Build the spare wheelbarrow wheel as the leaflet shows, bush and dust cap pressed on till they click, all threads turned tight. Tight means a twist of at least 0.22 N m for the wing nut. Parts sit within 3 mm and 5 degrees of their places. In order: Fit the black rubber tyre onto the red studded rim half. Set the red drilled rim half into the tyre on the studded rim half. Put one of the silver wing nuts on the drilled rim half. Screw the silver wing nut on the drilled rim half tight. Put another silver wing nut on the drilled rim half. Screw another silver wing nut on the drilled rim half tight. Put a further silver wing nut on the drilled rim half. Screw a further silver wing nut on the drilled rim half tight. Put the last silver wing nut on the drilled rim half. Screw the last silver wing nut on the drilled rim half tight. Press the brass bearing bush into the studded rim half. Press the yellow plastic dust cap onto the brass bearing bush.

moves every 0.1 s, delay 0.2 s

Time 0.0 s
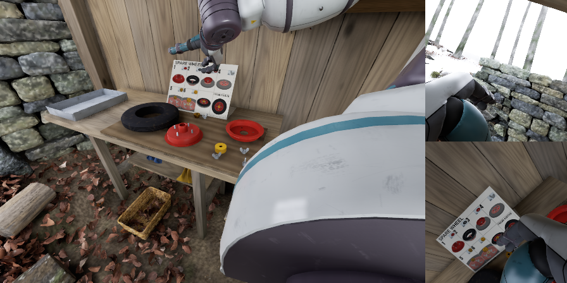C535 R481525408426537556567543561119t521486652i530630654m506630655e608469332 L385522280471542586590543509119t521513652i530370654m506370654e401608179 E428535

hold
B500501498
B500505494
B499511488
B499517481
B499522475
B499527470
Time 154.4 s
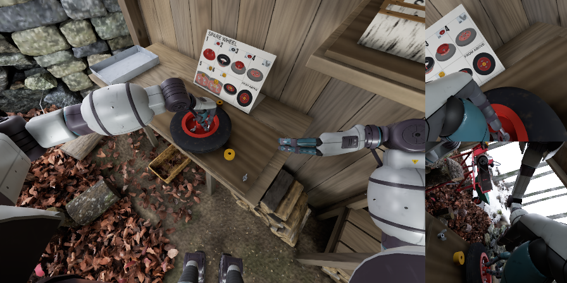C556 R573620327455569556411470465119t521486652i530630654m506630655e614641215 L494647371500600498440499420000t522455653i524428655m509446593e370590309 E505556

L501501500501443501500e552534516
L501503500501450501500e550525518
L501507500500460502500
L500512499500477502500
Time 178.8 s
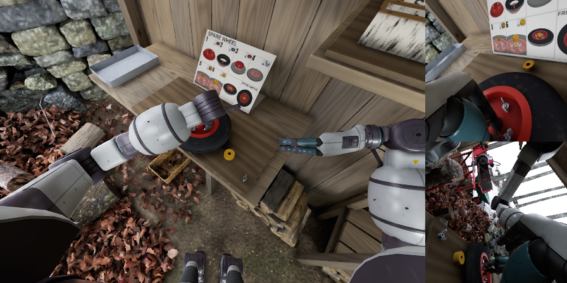C556 R573620327455569556411470465119t521486652i530630654m506630655e614641215 L493649371501600499541499409000t521455653i525429655m509446593e399621305 E505556

L500504500500532500500
L499500501500546500500
L499500501500554500500
L499500500500557499500
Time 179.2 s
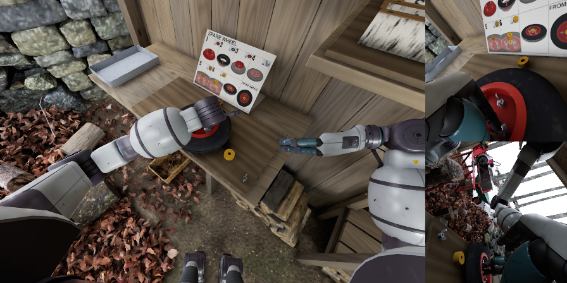C556 R573620327455569556411470465119t521486652i530630654m506630655e614641215 L493653371499600500518500402000t522456653i525429655m509446593e389617303 E505556

L499500500500555498500
L499500500499549498500t498498500
L500499501499544498500i500502500
L500499501499541498500
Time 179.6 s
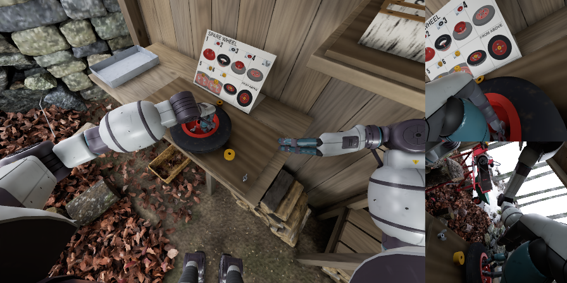C556 R573620327455569556411470465119t521486652i530630654m506630655e614641215 L493653371498600501443499418000t523456653i524427655m509446593e373602303 E505556

L500500501499540498500
L500500500499539498500t498498499i500503499
L500500500498539499500
L500500500498540500500i500504499
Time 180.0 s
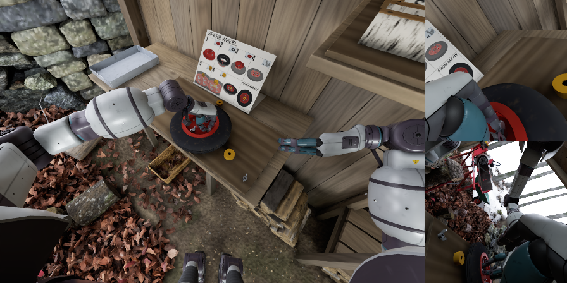C556 R573620327455569556411470465119t521486652i530630654m506630655e614641215 L493653371499600501407499463000t522456654i524426656m509446593e371593308 E505556

L501499500499542500500i500505499
L501499499499544500500
L500499499499549501500t500499500i501506499
L500500500500554501500i501506498e545493534
